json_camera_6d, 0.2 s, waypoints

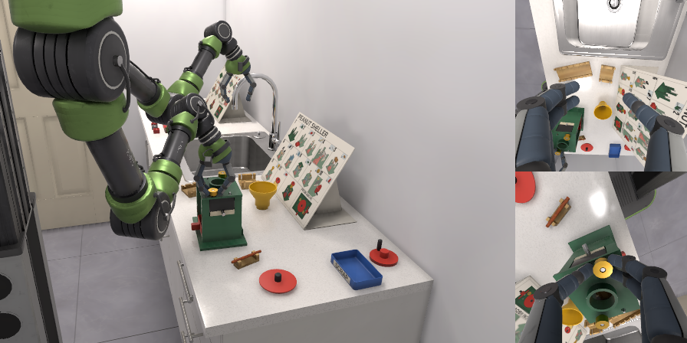R -123 51 1221, -6 92 40, -100 -8 2, 20, tips 0 -18 144, 12 18 146, -12 19 146. L -73 -270 1583, -3 92 40, 96 -9 27, 62, tips 0 40 146, 12 -39 147, -12 -39 147. Base. Camera 709, 3 -92 -39
{"right": {"position": [-0.123, 0.051, 1.221], "rotation": [-0.050, 0.393, -0.918, -0.997, -0.078, 0.021], "gripper": 0.020, "thumb": [0.000, -0.018, 0.144], "index": [0.012, 0.018, 0.146], "middle": [-0.012, 0.019, 0.146]}, "left": {"position": [-0.073, -0.270, 1.583], "rotation": [-0.278, -0.387, 0.879, 0.960, -0.087, 0.265], "gripper": 0.062, "thumb": [0.000, 0.040, 0.146], "index": [0.012, -0.039, 0.147], "middle": [-0.012, -0.039, 0.147]}, "base": [0.000, 0.000, 0.000]}

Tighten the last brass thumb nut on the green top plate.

{"right": {"position": [-0.123, 0.049, 1.221], "rotation": [-0.024, 0.393, -0.919, -0.998, -0.069, -0.004], "gripper": 0.025, "thumb": [0.000, -0.021, 0.144], "index": [0.012, 0.021, 0.146], "middle": [-0.012, 0.021, 0.146]}, "left": {"position": [-0.073, -0.270, 1.583], "rotation": [-0.278, -0.387, 0.879, 0.960, -0.087, 0.265], "gripper": 0.062, "thumb": [0.000, 0.041, 0.145], "index": [0.012, -0.039, 0.147], "middle": [-0.012, -0.039, 0.147]}, "base": [0.000, 0.000, 0.000]}
